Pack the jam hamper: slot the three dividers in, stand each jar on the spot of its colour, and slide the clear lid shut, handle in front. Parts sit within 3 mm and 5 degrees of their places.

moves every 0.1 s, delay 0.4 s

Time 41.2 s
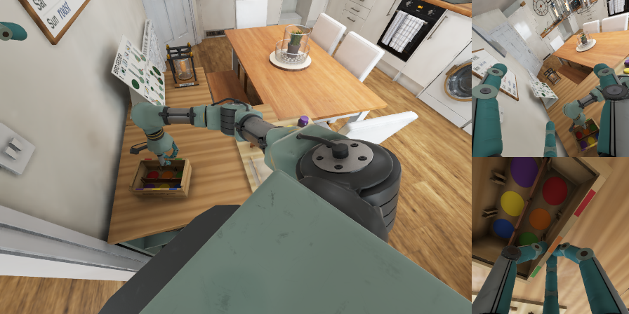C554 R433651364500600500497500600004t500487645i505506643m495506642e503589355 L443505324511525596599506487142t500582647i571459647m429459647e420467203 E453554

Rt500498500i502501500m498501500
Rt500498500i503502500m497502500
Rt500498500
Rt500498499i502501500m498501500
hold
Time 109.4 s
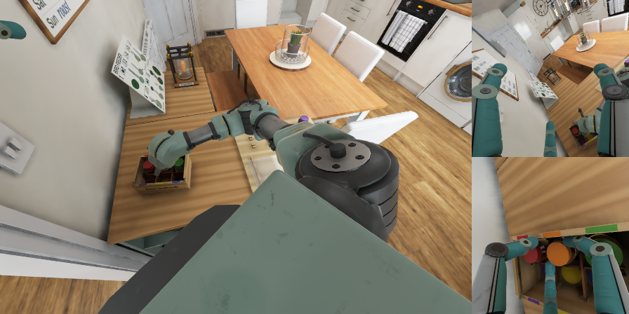C554 R425649361456581538566558452053t500465646i530517646m470517646e517590359 L443504324511525596599506487142t500582647i571459647m429459647e420467203 E453554

hold
hold
R501499499
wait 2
R501494496i501499501
R502487493
R502474487
R505465485500500499500i499500500
R519466492499502497500
R536474503498503494500
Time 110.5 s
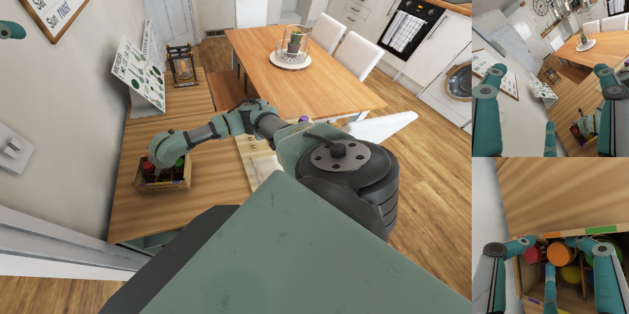C554 R425649361456582538566558451055t500464647i531518647m469518646e517590359 L443504324511525596599506487142t500582647i571459647m429459647e420467202 E453554

R550486515497504491500
R556494521497504490500t500498500i502502499m498501500
R558499525496504489500
R558500525496504489500t500498500
R558499525496504489500
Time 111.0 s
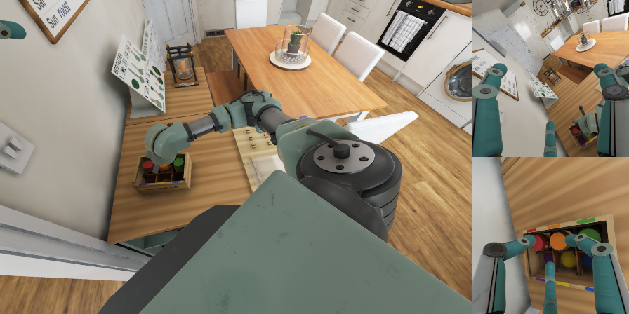C554 R432637358460583538567555450055t500464647i531517647m469518646e520584363 L443504324511525596599506487142t500582647i571459647m429459647e420467203 E453554

R558499525497504490500
R558499525497504490500
R558500525497504490500
R557500525497504489500
R557500525497505489500
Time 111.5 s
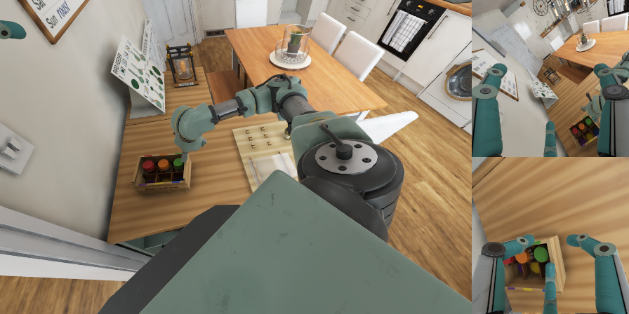C554 R458637368476591535571541443060t500462647i533519646m467519646e539575367 L443504324511525596599506487142t500582647i571459647m429459647e419467202 E453554

R557499525497505489500
R558499524497504489500
R558500525497504489500
R558500524496504490500
R558500525497505490500
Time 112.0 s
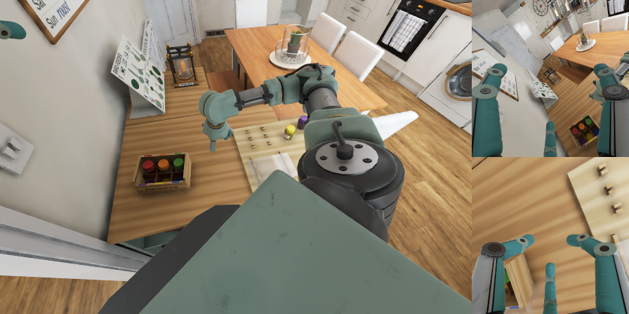C554 R487637381495595531572525436060t500462647i533519646m467519646e561567365 L443504324511525596599506487142t500582647i571459647m429459647e419467202 E453554

R558499525497504490500
R557499525497504489500
R557499525497504489500
R557500525497504489500
R558500525497504489500
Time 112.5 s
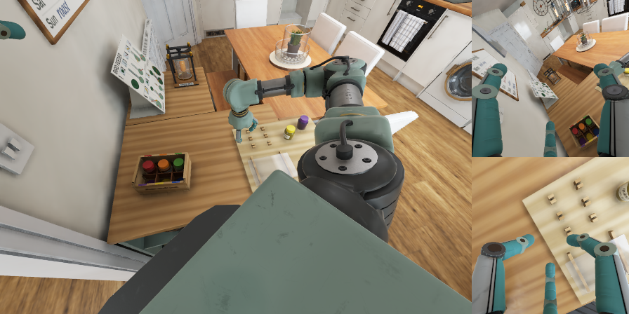C554 R514638392512596525571510430060t500462647i533519646m467519646e574561361 L443504324511525596599506487142t500582647i571459647m429459647e419467202 E453554

R558500525497505490500
R558500525497505490500
R558499525497504490500
R558499525497504489500
R557499525497504489500
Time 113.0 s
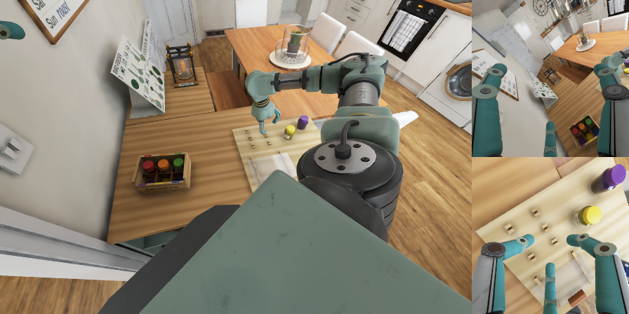C554 R541639404529594518566494425060t500462647i533519646m467519646e580559358 L443504324511525596599506487142t500582647i571459647m429459647e419467202 E453554

R557500524497504489500
R557500524498504490500
R555500523498504490500
R545499519498503492500
R533499514498502494500
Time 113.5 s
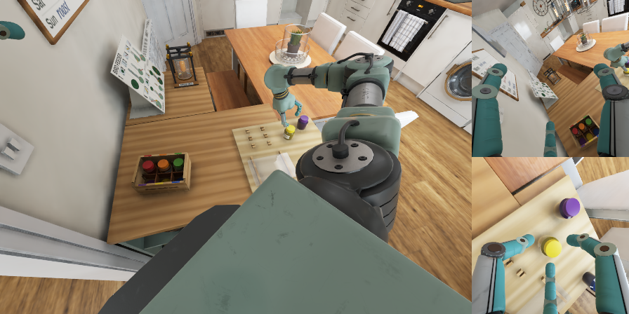C554 R565639415544589511560481422060t500462647i533519646m467519646e581559357 L443504324511525596599506487142t500582647i571459647m429459647e418467202 E453554

R519498507500501496500
hold
hold
hold
hold
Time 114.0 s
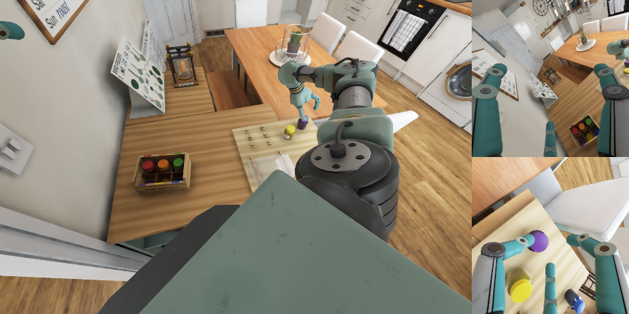C554 R588640424555583504552469420060t500462647i533519646m467519646e576563359 L443504324511525596599506487142t500582647i571459647m429459647e418467202 E453554

hold
hold
hold
R499498498
hold
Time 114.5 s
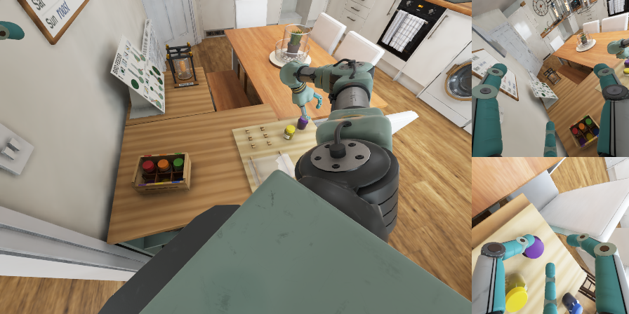C554 R590639425557582505551469420060t500462647i533519646m467519646e575564360 L443504324511525596599506487142t500582647i571459647m429459647e418467202 E453554

R499498498
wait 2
R499505499499500500500
R499512500
R499517500e483510506
R500517499
R499513499
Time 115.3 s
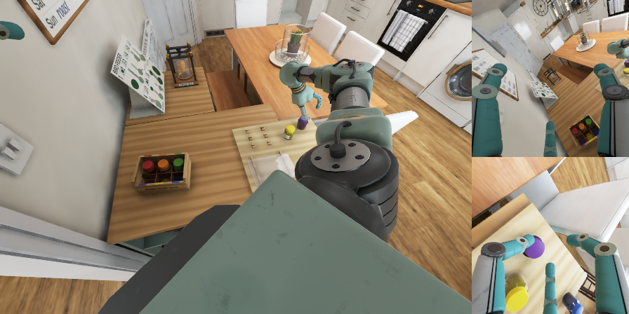C554 R590640425557582505551469420060t500462647i533519646m467519646e575564360 L443504324511525596599506487142t500582647i571459647m429459647e418467202 E453554

R500509498t500505500i497498500m503498500
R500505498t500512500i490494500m510494500
R501502498t500512500m510494500
R500500498t500506500i491494500m509495500
Rt500502499i500500499m502498499
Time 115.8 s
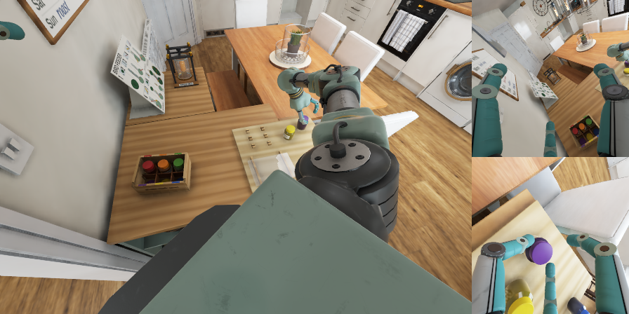C554 R590647426557582504551468420060t500462647i533519646m467519646e570568361 L443504324511525596599506487142t500582647i571459647m429459647e419467202 E453554

Rt500505497i498499498m506494497
Ri498499498
Rt500508498i496497499m508492497
Rm507492497
Rt500507499
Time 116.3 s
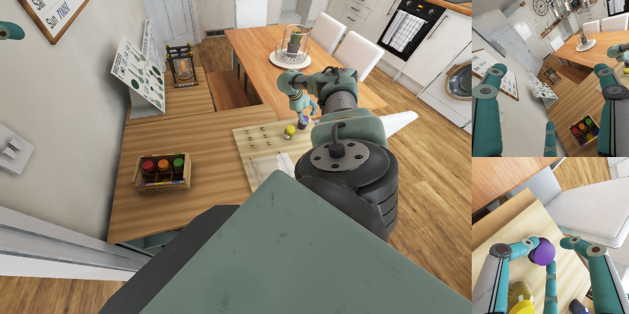C554 R590649426557582504551468420042t500471647i523514646m474517647e570569361 L443504324511525596599506487142t500582647i571459647m429459647e419467202 E453554

R500495498
R500486498
R500472498
R500455498
R497444496
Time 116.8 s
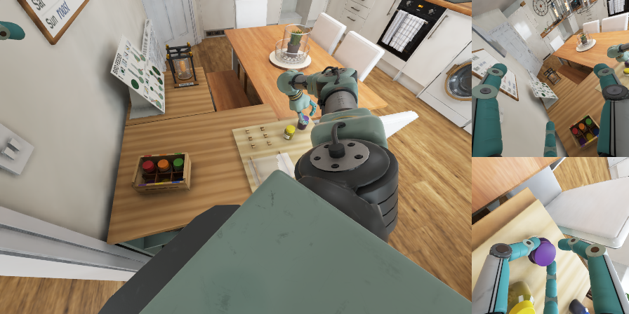C554 R590649426557582504551468420038t500472647i520511644m474517647e569569361 L443504324511525596599506487142t500582647i571459647m429459647e418467202 E453554

R486447491500505500500
R472460485500511500500
R457477479500516500500
R448489476500519500500m506491497
R444495473499521499500
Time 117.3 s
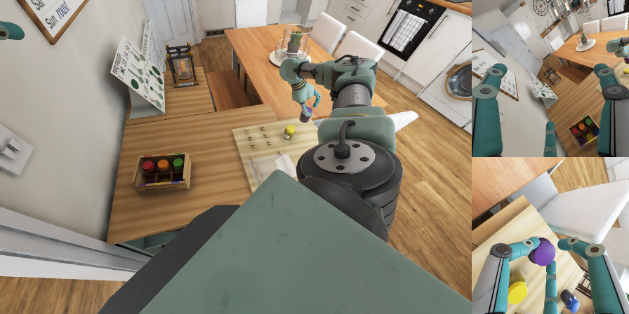C554 R589633425557582504551468420038t500472647i520511644m474517647e576562360 L443504324511525596599506487142t500582647i571459647m429459647e418467202 E453554

R443497472499522499500
R444497471500523500500
R444497471500523500500
R445497471500523500500
R444497472500522500500
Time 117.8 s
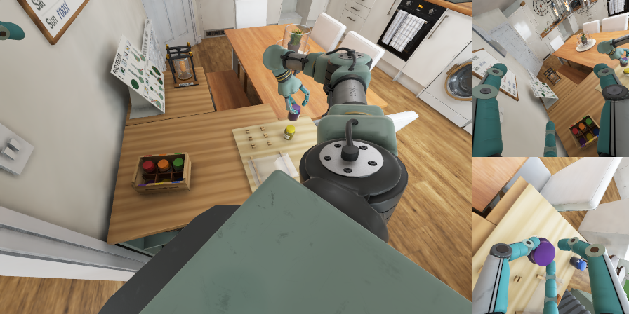C554 R568626416556582489528468409039t500472647i520511644m474516647e571559362 L443505324511525596599506487142t500582647i571459647m429459647e418467202 E453554

R444497472500522500500
R443497472500522500500
R444498472500522500500
R444498471500522500500
R444498471500522500500e469495504
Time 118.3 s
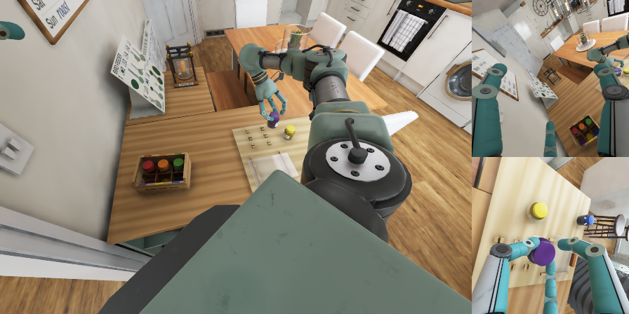C554 R540625402548582469492468405039t500472647i520511644m474516647e556559368 L443504324511525596599506487142t500582647i571459647m429459647e419467202 E453554

R444498471500522500500e470495503
R445497472500523500500
R445498471500522500500
R445498471500522501500
R444499471500522501500
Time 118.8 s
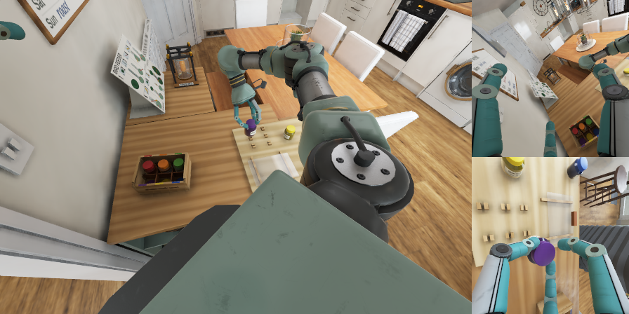C554 R517625391536582456464468412039t500472647i520511644m473516647e546557369 L443505324511525596599506487142t500582647i571459647m429459647e419467202 E453554

R445499471500522501500
R445499471500522500500
R445499471500522500500
R445499471500522500500
R445499471500522501500
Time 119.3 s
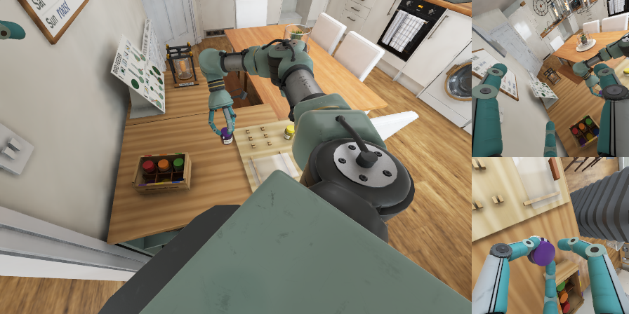C554 R491625378519582446436469430039t500472647i520511644m473516647e536556370 L443504324511525596599506487142t500582647i571459647m429459647e419467202 E453554

R445499471500522501500e478501498
R445499471500522501500
R445499471500522501500
R445499470500522500500
R445499470500521500500
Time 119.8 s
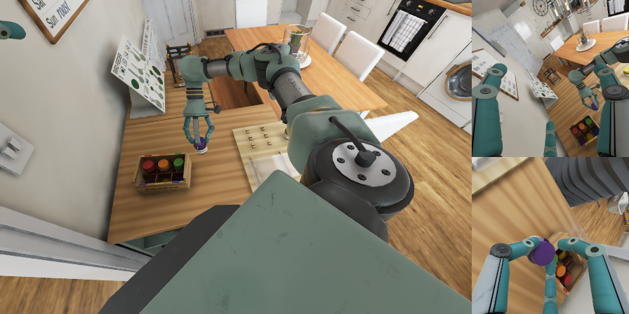C554 R462626365498582442414469459039t500472647i520511644m473516647e526558370 L443504324511525596599506487142t500582647i571459647m429459647e420467202 E453554

R445499470500521500500
R445499470500522501500e470500493
R445500470500522501500e469499491
R448500472501521501500e468497490
R457499476501517501500e470498490
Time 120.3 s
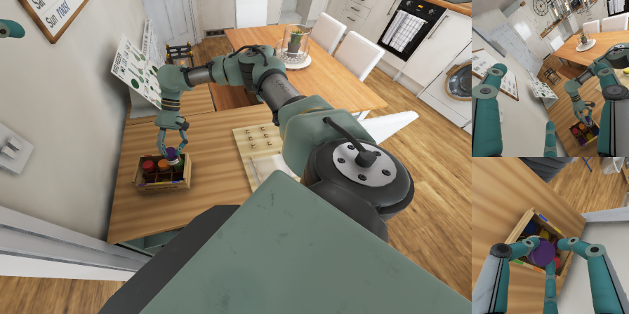C554 R439626354481582446406469487039t500472647i520511644m473516647e517558368 L443504324511525596599506487142t500582647i571459647m429459647e420467202 E453554

R468499482501513500500 Le499501502
R482498490500508500500
hold
hold
hold
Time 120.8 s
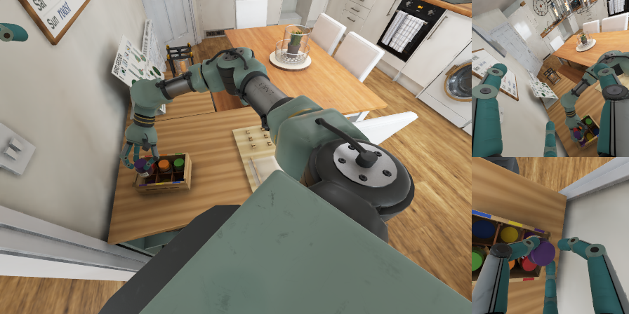C554 R415628342465582454406468516039t500472647i520511644m473516647e505559365 L444505324511525596599506487142t500582647i571459647m429459647e420467203 E453554

hold
hold
hold
R501499498
R502499498
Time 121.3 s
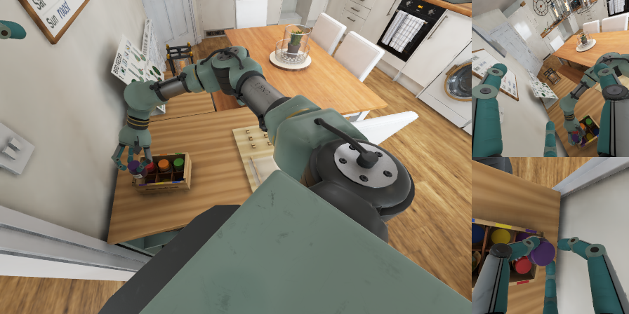C554 R412627341463582456407469520039t500472647i520511644m473516647e501558364 L444504324511525596599506487142t500582647i571459647m429459647e420467202 E453554

hold
R502498499
hold
hold
hold
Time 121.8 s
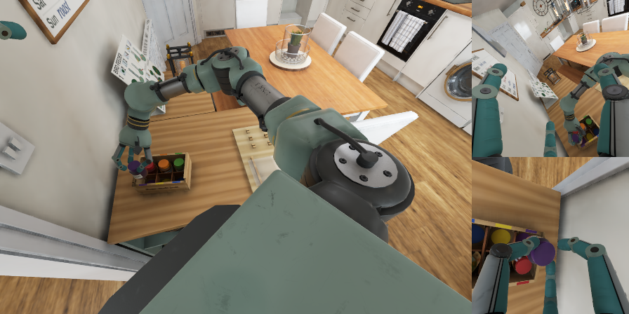C554 R412628341463582456407469520039t500472647i520511644m473516647e502558364 L444504324511525596599506487142t500582647i571459647m429459647e420467202 E453554

R501502499
R501508499501500500500
R501519499
R501527499
R501533499
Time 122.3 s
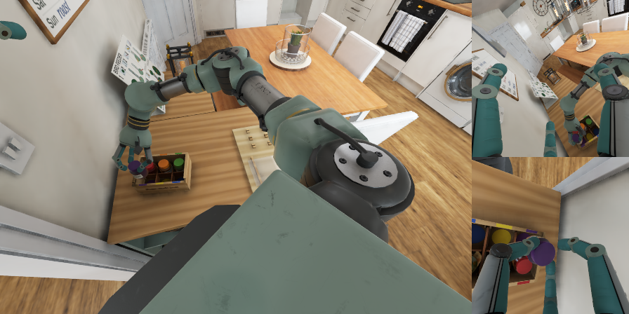C554 R412628341463582456407469520039t500472647i520511644m473516647e502558364 L444504324511525596599506487142t500582647i571459647m429459647e420467202 E453554

R501533499e493524492
R501531499e493521492
R501526499e493518493
R500520499
R501514498
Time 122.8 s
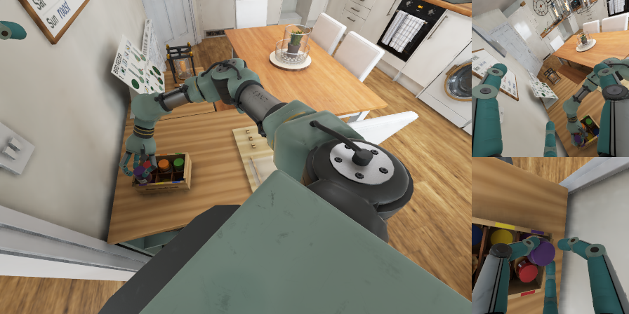C554 R412639341463582457407469520039t500472647i520511644m473516647e501564363 L443504324511525596599506487142t500582647i571459647m429459647e420467202 E453554

R500506499
R501503499
hold
Rt500506498m504494498
Rt500502499m501498499
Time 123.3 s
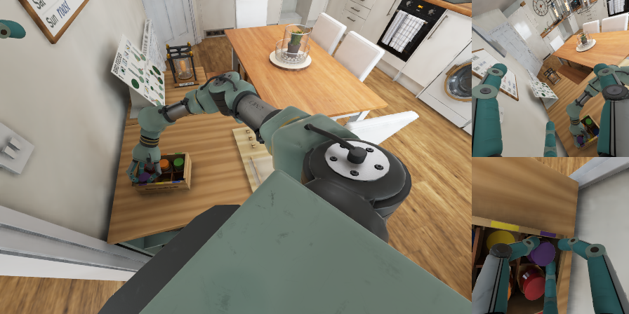C554 R412650341463582457407468520039t500472647i520511644m473516647e499572360 L444504324511525596599506487142t500582647i571459647m429459647e421467202 E453554

R500498498t500499500i501500500m499500500
R500497498t500497500i502501500m498501500
R500496498t500496500i504502500m497501500
Rt500496500i504503500m497502500
Rt500495500i507505502m495503500
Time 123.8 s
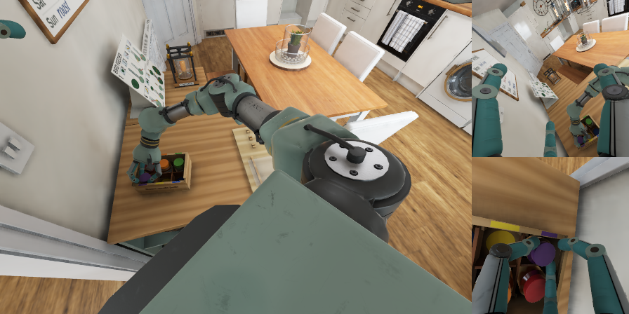C554 R412650341463582457407468520040t500471647i520511644m473517647e499572360 L443504324511525596599506487142t500582647i571459647m429459647e420467202 E453554

Ri507505502m495503500
hold
Ri504502501m496502500
Rt500500499
R501498499m497502500
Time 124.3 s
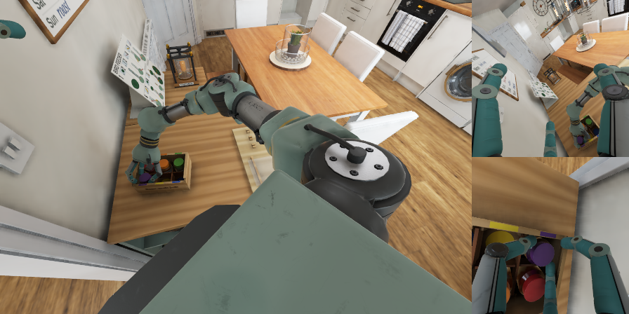C554 R412649341463582457407468520051t500465647i525515645m469518647e498572360 L443504324511525596599506487142t500582647i571459647m429459647e420467202 E453554

R503494501
R505489505
R510478510
R516468514500499501500m503499500
R528466516500496500500m504498500
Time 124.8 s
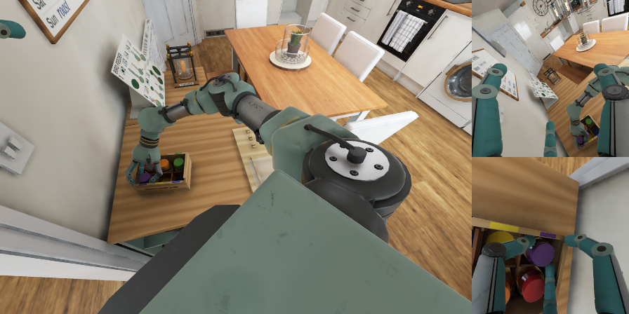C554 R412649341463582457407468520057t500464646i530517647m466519646e498572360 L443504324511525596599506487142t500582647i571459647m429459647e420467202 E453554

R540472514500491500500m504498500e530482514
R552483509500485499500
R559492505500481499500t500498500i503502500m499500500
R563499502500479499500
R564501502500479499500
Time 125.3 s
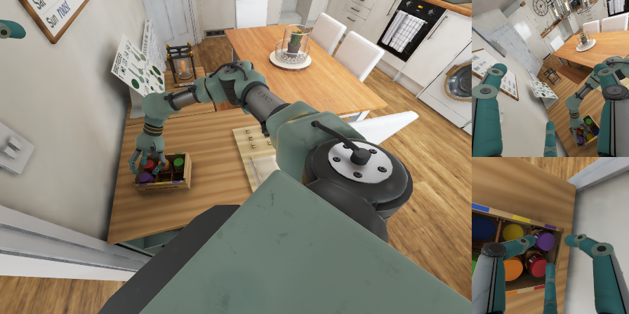C554 R419639346463582456407468518057t500464646i530517647m467519647e506566364 L444504324511525596599506487142t500582647i571459647m429459647e420467202 E453554

R564501501500478499500
R563500501501478499500
R563500501501478499500e532496502
R563500501500479498500e531495501
R563500501500479498500e531495500
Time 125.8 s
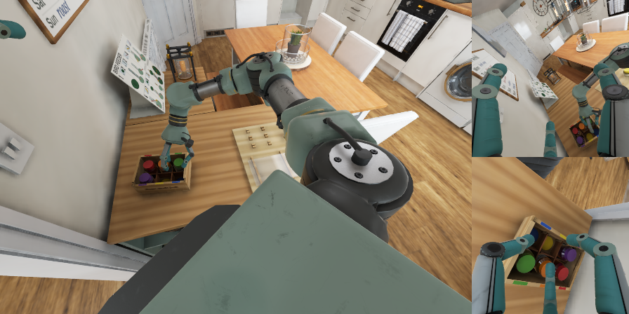C554 R447636349478582448406469490060t500462646i533519647m467519647e523563369 L443504324511525596599506487142t500582647i571459647m429459647e420467202 E453554

R563501501500479498500e531496499
R563500501500479499500e532495498
R563500501500478499500
R563500500501478498500
R562500500501478498500
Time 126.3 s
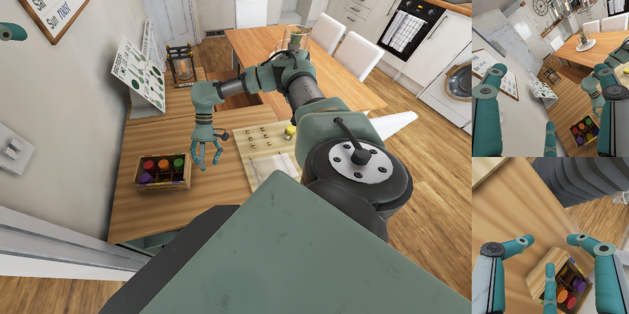C554 R476638350498583444414470459060t500462646i533519647m467519647e540561370 L443505324511525596599506487142t500582647i571459647m429459647e419467202 E453554

R562500500501479498500
R563500501500479499500
R563500501500479499500
R563500501500479499500
R563500500501479498500
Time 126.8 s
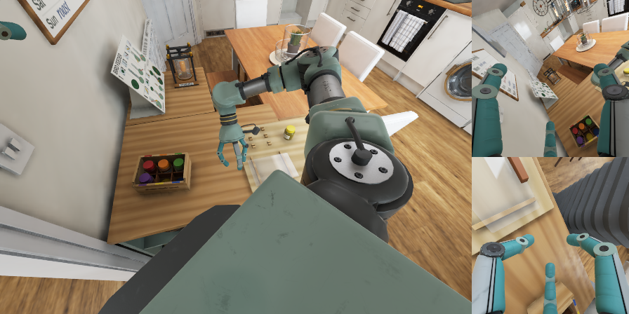C554 R505638350518583448432472432060t500462646i533519647m467519647e555559368 L443505324511525596599506487142t500582647i571459647m429459647e419467202 E453554

R563500500501479498500
R563500500501479498500
R563500500500478499500
R564501499500478499500
R564500500501479499500
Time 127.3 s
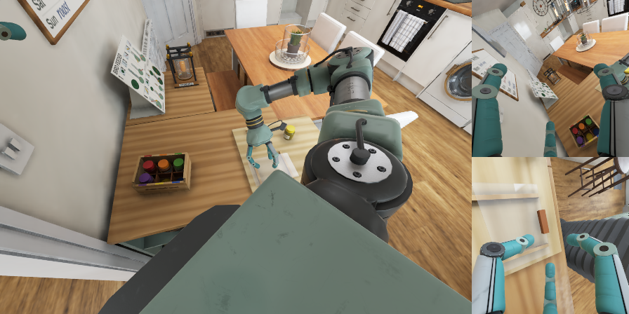C554 R534639351535583457458473413060t500462646i533519647m467519647e573557362 L443505324511525596599506487142t500582647i571459647m429459647e419467202 E453554

R564500500501479498500
R563500500501479499500
R563500499500479499500e535490466 Le499501503
R561500499500480499500
R551500499501483499500
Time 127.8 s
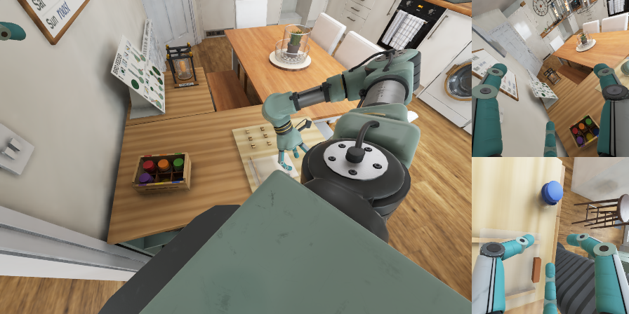C554 R567640353549583474491474404060t500462646i533519647m467519647e594553349 L443505324511525596599506487142t500582647i571459647m429459647e419467202 E453554

R539500499501487499500
R522499499501492499500
hold
R501498500500499500500
hold
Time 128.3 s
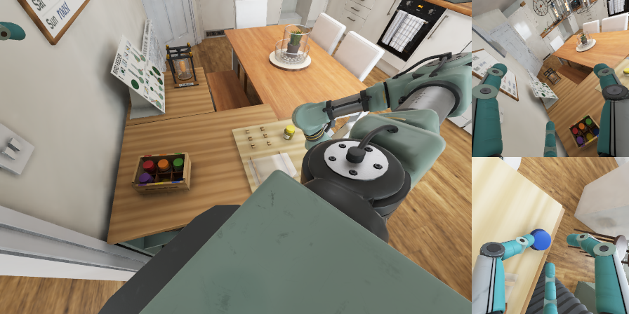C554 R592640353556582489519475405060t500462646i533519647m467519647e608548334 L443504324511525596599506487142t500582647i571459647m429459647e418467203 E453554

hold
R500505499
R500512500
R499516500
R499516499
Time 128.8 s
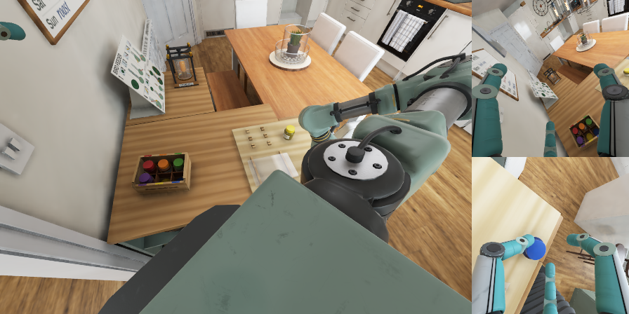C554 R594640353556582491522475406060t500462646i533519647m467519647e609547332 L443505324511525596599506487142t500582647i571459647m429459647e418467203 E453554

R499513499
R500510499t500504500i496498500m504498500
R500505498t500511500i489494500m510494500
R500502498t500511500m510494500
Rt500503500i498499500m502499500
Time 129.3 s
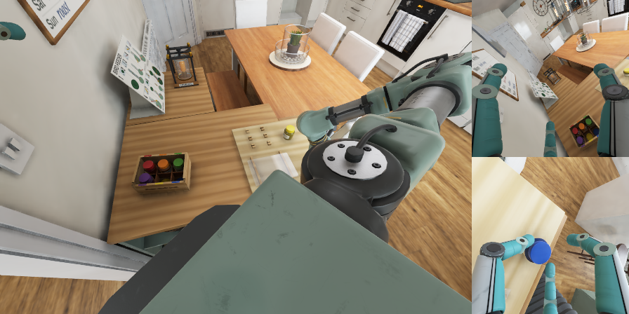C554 R594646354557582491522474406060t500462646i533519647m467519647e606549336 L443505324511525596599506487142t500582647i571459647m429459647e418467203 E453554

Rt500501499i498499498m504498498
Rt500502498i497498497m505496497
R500499499t500506498i493496497m508494497
Ri495497499m506494498
hold
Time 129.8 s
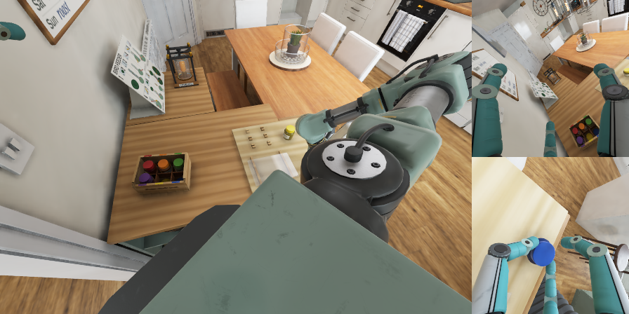C554 R594649354556582491522475406045t500469647i525515647m473516647e605550338 L443505324511525596599506487142t500582647i571459647m429459647e418467203 E453554

hold
R500496499
R500485499m505493498
R500471498e514495483
R500454498e518492474
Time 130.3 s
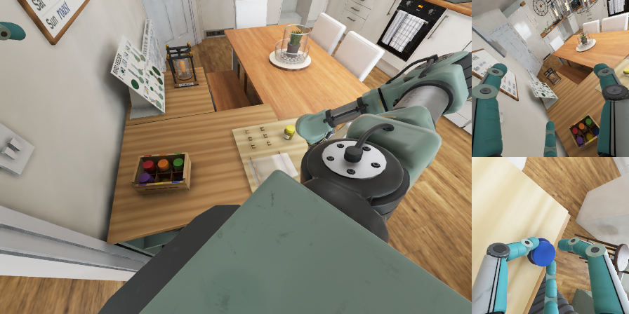C554 R594649354556582491522475406039t500471646i519511644m475516646e605550338 L443505324511525596599506487142t500582647i571459647m429459647e418467203 E453554

R496444497
R480449497500502500500
R461462496500504499500
R443479496500506499500
R435490496500506499500
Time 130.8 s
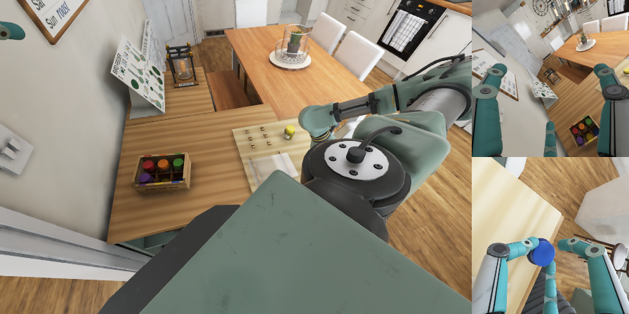C554 R594638354556582491522475406039t500470646i519511644m474516646e609548332 L443504324511525596599506487142t500582647i571459647m429459647e418467202 E453554

R433497495499507500500
R434498494499507500500
R435498493500507500500
R435497493500507500500e447520538
R434498493500507500500e444517535
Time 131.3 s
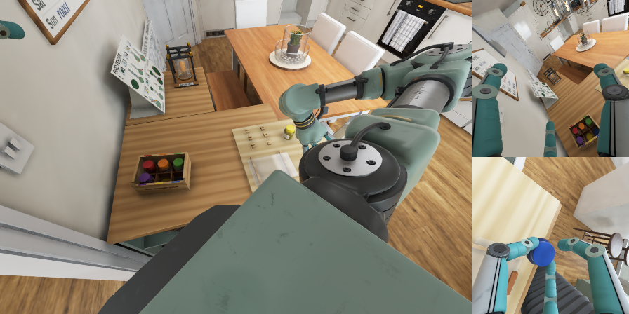C554 R573625353556582488515475404039t500470646i519511644m474516646e603546340 L442504325511525596599506487142t500582647i571459647m429459647e418467203 E453554

R433497494500507500500e440512532
R433499494500507500500e438510528
R433498495501507500500
R434499494501507501500
R435498494500507501500
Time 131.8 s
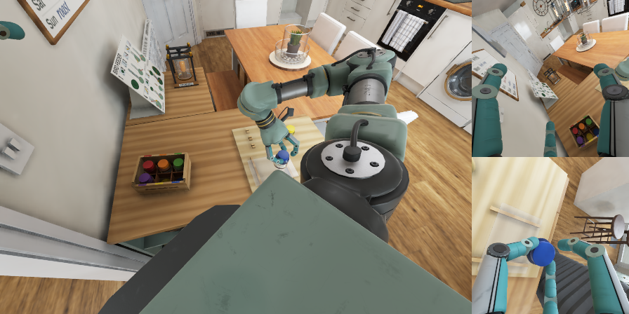C554 R540625350554582480504474403039t500470646i519511644m474515646e575557361 L443504324511525596599506487142t500582647i571459647m429459647e419467202 E453554

R435499493500507501500
R434499494500507500500
R434500494500507500500
R434500494500507500500m505493498
R434500494500506501500
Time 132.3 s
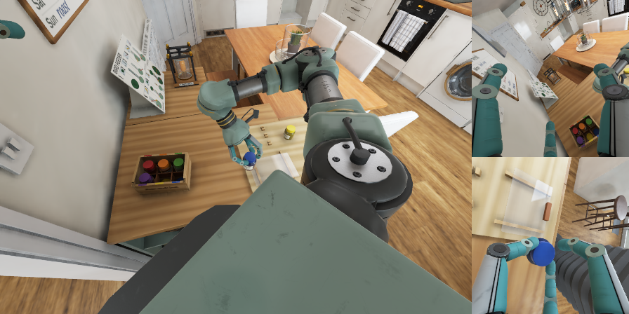C554 R513625348552582475494474403039t500470646i519511644m474515646e553559368 L443504324511525596599506487142t500582647i571459647m429459647e419467202 E453554

R434500494501506501500
R435500494501506501500
R435501494501507501500
R435501494500507501500e440507478
R437501494500507501500e440507474
